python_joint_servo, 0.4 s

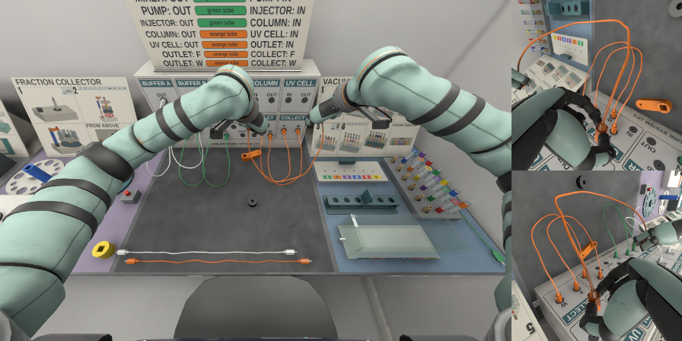R joints 70 64 -44 113 95 -85 -26, 547 -185 1096, 70 -28 -65, -1 92 -40, 4, tips 15 27 91, 15 49 91, 6 38 52. L joints 75 31 -47 102 81 -104 -8, 547 15 1069, 70 31 -64, -1 90 43, 4, tips 16 -25 91, 19 -46 92, 6 -38 53. Torso joints 269. Base. Head 0 46. Camera 128 -3 1390, 62 0 -79, 0 -100 0
right.servo_j([1.214, 1.110, -0.760, 1.968, 1.658, -1.482, -0.462])
right.gripper.move(0.004)
right.move_thumb(0.015, 0.027, 0.091)
right.move_index(0.015, 0.049, 0.091)
right.move_middle(0.006, 0.038, 0.052)
left.servo_j([1.305, 0.541, -0.818, 1.788, 1.408, -1.810, -0.134])
left.gripper.move(0.004)
left.move_thumb(0.016, -0.025, 0.091)
left.move_index(0.019, -0.046, 0.092)
left.move_middle(0.006, -0.038, 0.053)
torso.move(0.269)
base.move(0.000, 0.000, 0.000)
head.move(0.001, 0.802)

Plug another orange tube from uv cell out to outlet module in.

right.servo_j([1.214, 1.112, -0.759, 1.971, 1.658, -1.482, -0.461])
right.gripper.move(0.000)
right.move_thumb(0.015, 0.034, 0.088)
right.move_index(0.016, 0.042, 0.088)
right.move_middle(0.006, 0.038, 0.053)
left.servo_j([1.306, 0.541, -0.819, 1.791, 1.408, -1.812, -0.131])
left.gripper.move(0.000)
left.move_thumb(0.017, -0.033, 0.088)
left.move_index(0.017, -0.037, 0.086)
